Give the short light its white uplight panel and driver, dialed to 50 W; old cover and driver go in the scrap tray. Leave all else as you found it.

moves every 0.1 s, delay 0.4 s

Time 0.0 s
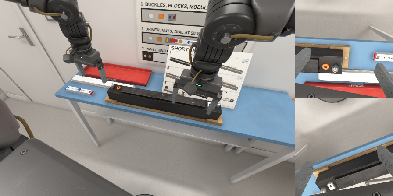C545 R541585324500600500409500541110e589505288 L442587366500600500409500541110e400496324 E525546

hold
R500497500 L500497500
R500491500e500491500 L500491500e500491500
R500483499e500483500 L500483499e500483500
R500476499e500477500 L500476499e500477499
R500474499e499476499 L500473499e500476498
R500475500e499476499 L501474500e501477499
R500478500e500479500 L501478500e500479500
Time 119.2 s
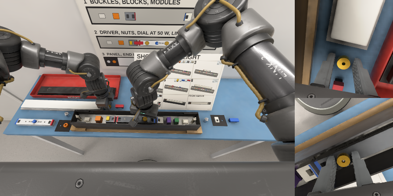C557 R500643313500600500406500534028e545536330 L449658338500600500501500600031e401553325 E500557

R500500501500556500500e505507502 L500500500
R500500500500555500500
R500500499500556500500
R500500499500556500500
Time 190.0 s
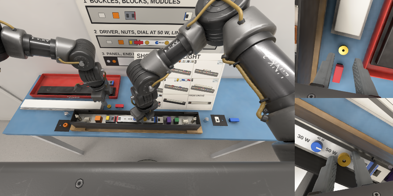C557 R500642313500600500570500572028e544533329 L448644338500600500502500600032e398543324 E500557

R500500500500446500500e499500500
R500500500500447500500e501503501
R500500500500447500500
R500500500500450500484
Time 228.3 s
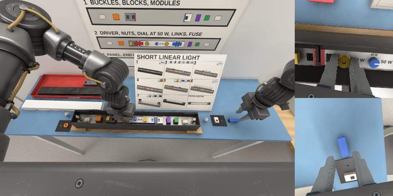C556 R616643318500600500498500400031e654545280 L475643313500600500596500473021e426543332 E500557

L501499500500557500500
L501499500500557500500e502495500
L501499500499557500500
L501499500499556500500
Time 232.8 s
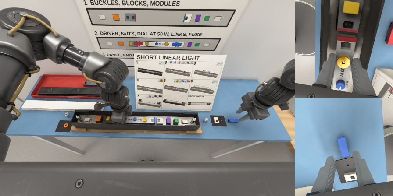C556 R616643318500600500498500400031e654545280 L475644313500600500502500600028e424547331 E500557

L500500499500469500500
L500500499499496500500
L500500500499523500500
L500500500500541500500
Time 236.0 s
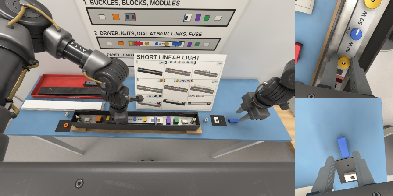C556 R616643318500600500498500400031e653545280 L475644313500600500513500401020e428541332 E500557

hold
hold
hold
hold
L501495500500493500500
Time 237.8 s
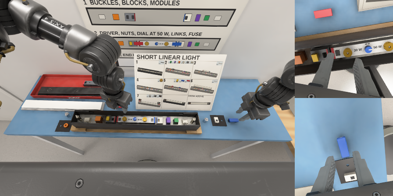C556 R615643318500600500498500400031e653545280 L473626319500600500595500468034e420526329 E500557

L491511519500456500500e493511500
L493515515500456500500
L495519511500456500500
L496522508500457501500
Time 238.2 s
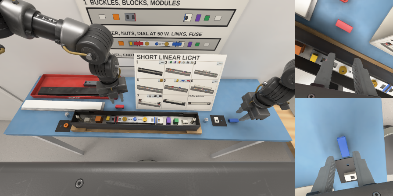C557 R616643318500600500498500400031e654545280 L467626330500600500595500532031e414528327 E500557

L498524504501460501500
L500523501501465500500
L500518500500474500500e500516501
L499512500500482500500e500508501
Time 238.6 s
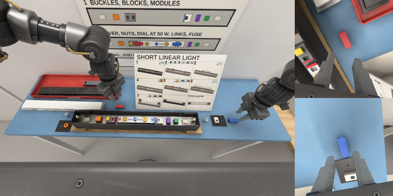C556 R616643318500600500498500400031e653545280 L464632337501600499556500583031e411535328 E500557

L500505500
hold
L500501500500500500500
L500500500
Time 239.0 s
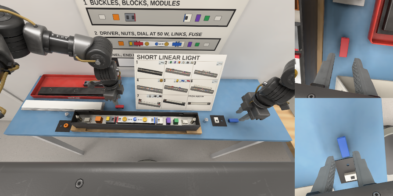C556 R616643318500600500498500400031e653545280 L464641338500600500509500600031e411544328 E500557

hold
R499503500 L500503500
R499508500 L500508499
R498515500500499500500 L500515499
R498522501 L499522500
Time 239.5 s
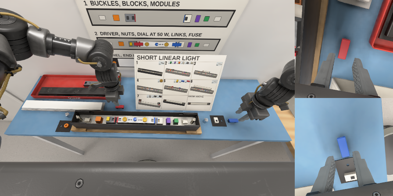C556 R616644318500600500498500400031e653545280 L464644338500600500501500600031e411545329 E500557

R499524501500499500500 L499524500
R499520500 L500520500
R499514500 L501514500
R500511499 L500511499
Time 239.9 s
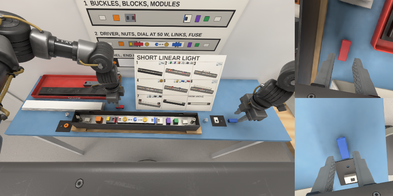C556 R615647318500600500499500400031e653547282 L464647338500600500502500600031e412548329 E500557

R501507499 L499507500
L499504500
hold
R499500500
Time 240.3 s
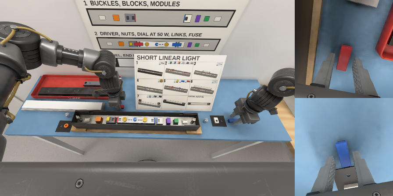C557 R615656318500600500500500400031e651551284 L464655338500600500502500600031e413554329 E500557

R499500500500500500478 L500499500500500500478
hold
hold
hold
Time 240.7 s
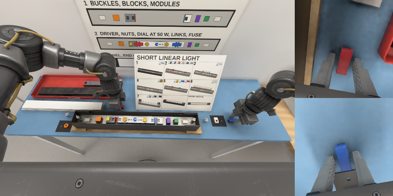C557 R615657318500600500500500400031e651552284 L464657338500600500502500600031e413556328 E500557

hold
hold
hold
hold
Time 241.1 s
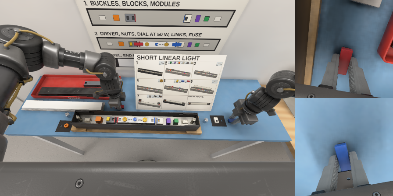C556 R615658318500600500500500400018e651552284 L464657338500600500502500600017e413556329 E500557

R500491500 L500497500
R500482500 L500492500
R498474500 L500487500
R493471499 L500484499
R477477498 L500482499
R460486497e484492527 L500481499e497483500
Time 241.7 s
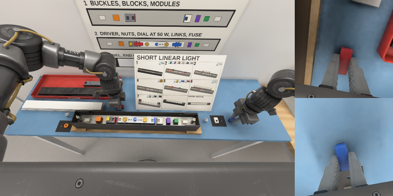C557 R615655318500600500500500400017e651551284 L464656338500600500502500600017e413556328 E500557

R450493497e477493537 L499481499
R448495498 L499480499500500500500
R451492497 L499479496
R456487496 L500479494
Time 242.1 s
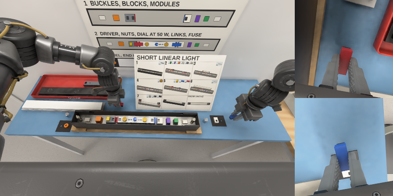C556 R608645318500600501499501400017e651547284 L464649338500600500502500600017e412551329 E500557

R463480496 L501478493
R467476497 L501478492
R467476498 L500480489
R463479497e467481526 L500483486
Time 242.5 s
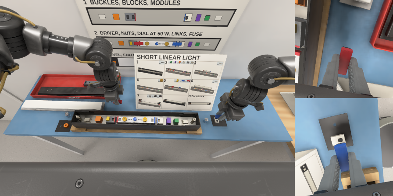C557 R588641316500600500499500400017e641544300 L464640336500600500502500600017e411544328 E500557

R456487497e457485531 L500489482
R449495497499501500500e447493534 L500495479
R446500497e442499532 L500499478
R445500497e439500527 L501500477
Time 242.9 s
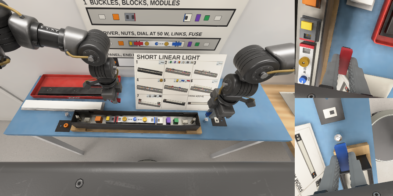C556 R573632315500600501499501400017e629539311 L464631333500600500502500600017e409538328 E500557

R446500497e441500522 L501500477
R446500497e443500518 L501501477
R445500498e441501513 L501505480
R446501499 L501511484
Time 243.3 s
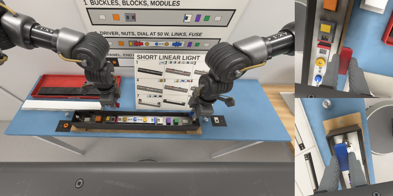C557 R552630313501600500498500400017e608535324 L464630324500600500502500600017e409536327 E500557

R448502501 L500515491
R453505502 L500517496
R470515501 L500515499
R487524500 L501513500
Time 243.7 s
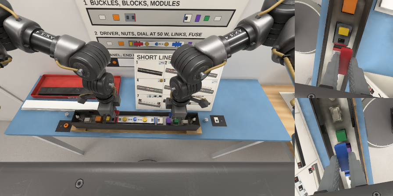C556 R529630312501600500498500400017e582535332 L464631315500600500502500600017e411537328 E500557

R499523500 L501509500e502506501
R502516500 L501506500e500504500
R501508500 L501503500e501502500
Le501502500
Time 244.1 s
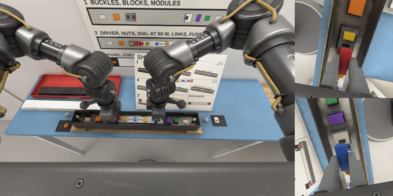C556 R513634313501600499498499400017e565539333 L465638313500600500502500600017e413543329 E500557

hold
hold
hold
L500500500
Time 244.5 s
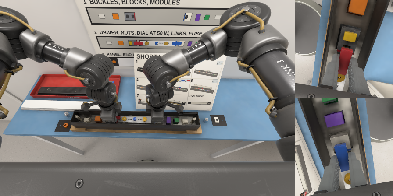C557 R512639313500600500499500400017e563544333 L465639313500600500502500600017e412544329 E500557

hold
R500500500
hold
hold
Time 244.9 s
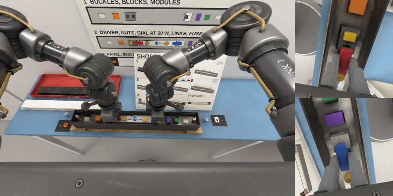C556 R512639313500600500498500400017e563544333 L465639313500600500502500600017e413544329 E500557

R499501500 L500502500
R498502500 L500503500
R498503499 L500504500
R498504499 L500505500
R499505500 L500505500
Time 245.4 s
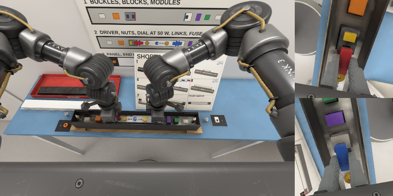C556 R513639313500600500499500400017e563544333 L465639313500600500502500600017e412544329 E500557

R500505500 L500505500
R501506500 L500506500
R501507500e497502500 L500506500
R500508500 L500507500
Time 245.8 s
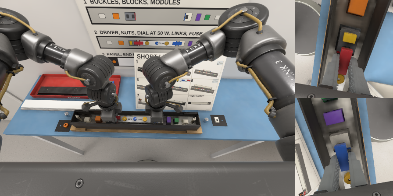C556 R512641313500600500498500400017e562545333 L465641313500600500502500600017e413546329 E500557

R500508500500500500500 L500507500
L500506500
hold
hold
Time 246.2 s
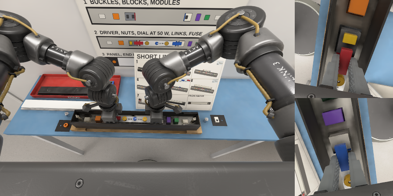C556 R512643313500600500499500400017e562547334 L465643314500600500502500600017e412548329 E500557

R500502500 L500502500
R500500500500500500514 L500500500500500500514
R500500500500500500510 L500500500500500500510
hold
L500499499
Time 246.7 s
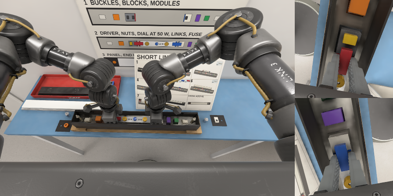C556 R512644313500600500499500400017e561548334 L465644314500600500502500600017e412549329 E500557

hold
hold
hold
R500492500 L500492500
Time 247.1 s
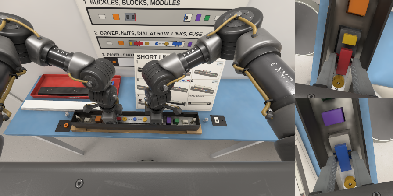C557 R512644313500600500499500400027e561547333 L465644313500600500502500600027e413548329 E500557

R501483500 L500483500
R501472500 L500471500
R504464499500500500521 L497464500500500500537e493466497
R516464500 L484465505e478466491
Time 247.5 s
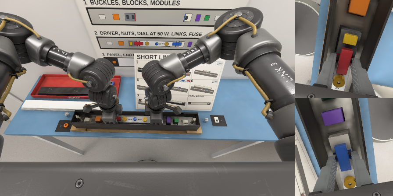C557 R512644313500600500499500400027e561547333 L465643313500600500502500600027e413548329 E500557

R530472502 L469473510e462475484
R542485503 L458486513e452488479
R549495504 L453495516e449496475
R553500504 L450500516e450501472
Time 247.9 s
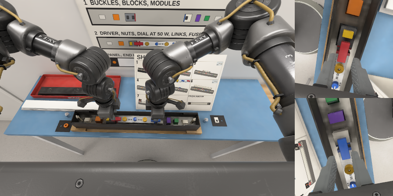C557 R513632313500600501499501400027e563539333 L463631314500600501502499600032e411539328 E500557

R552500503 L451500516e452502470
R552500503 L451500516e458502470
R552500502 L450500515e462502469
R551500503 L451500515e467501470
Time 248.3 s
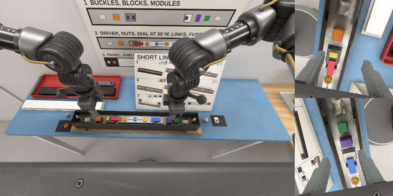C557 R531626314500600500498500400048e581532331 L446626320500600500501500600064e393532320 E500557

R553500503 L450500516
R552500504 L451499517500501500500
R552500503 L451500516
R552501503e545502462 L450500515
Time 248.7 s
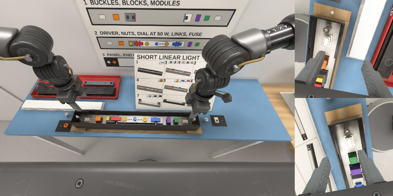C556 R553625316500600500499500400048e605532325 L424625326501600500502500600064e374533307 E500557

R551504503e541505461 L450502515
R545515503e532513467 L453510515
R537527503e524520475 L459521514
R523534503e511521489 L473530510
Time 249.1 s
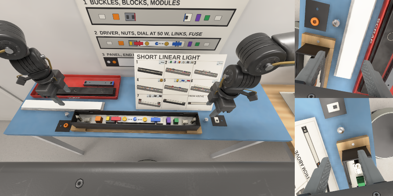C557 R575625317500600500499500400048e628533311 L403625333501600500502500600064e363534295 E500557

R511536501e502521499 L486535506
R503529500 L495529502
R500519500 L499520500
R499508500 L501509500
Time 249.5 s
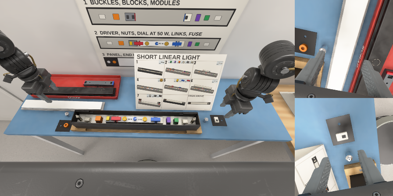C556 R592633319500600500499500400048e642538298 L385631339501600500502500600064e359537289 E500557

hold
R500500500
hold
hold
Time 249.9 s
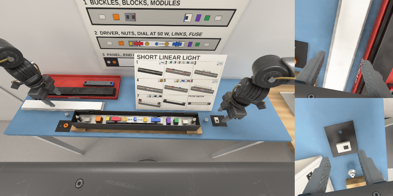C557 R594644319500600500499500400048e643545297 L383642339501600500502500600064e360543291 E500557

L500505500
L501512499
L501519499
L500523500
L499522500
